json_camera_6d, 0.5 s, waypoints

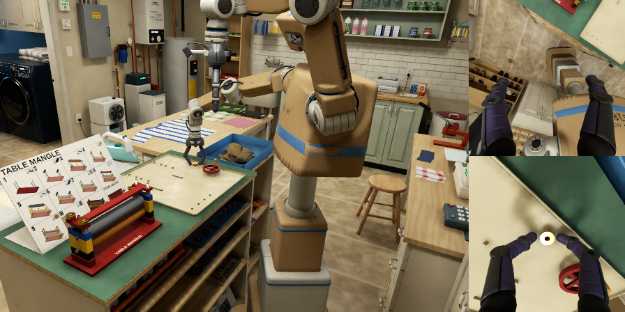R -205 35 1755, -4 92 38, 98 -4 19, 32, tips 0 -25 146, 0 24 146. L -50 -151 907, -4 93 38, -4 -38 92, 126, tips 0 75 146, 0 -74 147. Base. Camera 725, 4 -93 -38
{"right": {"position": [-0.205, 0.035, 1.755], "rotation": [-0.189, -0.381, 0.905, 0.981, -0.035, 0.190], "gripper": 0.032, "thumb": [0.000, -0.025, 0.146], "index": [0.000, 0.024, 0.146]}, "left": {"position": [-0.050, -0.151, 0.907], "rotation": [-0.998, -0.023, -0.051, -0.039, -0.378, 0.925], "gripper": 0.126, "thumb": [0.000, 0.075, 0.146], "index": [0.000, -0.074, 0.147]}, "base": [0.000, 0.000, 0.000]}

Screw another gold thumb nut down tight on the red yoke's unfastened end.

{"right": {"position": [-0.205, 0.036, 1.753], "rotation": [-0.189, -0.376, 0.907, 0.981, -0.029, 0.192], "gripper": 0.006, "thumb": [0.000, -0.009, 0.142], "index": [0.000, 0.003, 0.140]}, "left": {"position": [-0.050, -0.151, 0.907], "rotation": [-0.998, -0.023, -0.052, -0.039, -0.380, 0.924], "gripper": 0.126, "thumb": [0.000, 0.075, 0.146], "index": [0.000, -0.074, 0.147]}, "base": [0.000, -0.001, 0.000]}
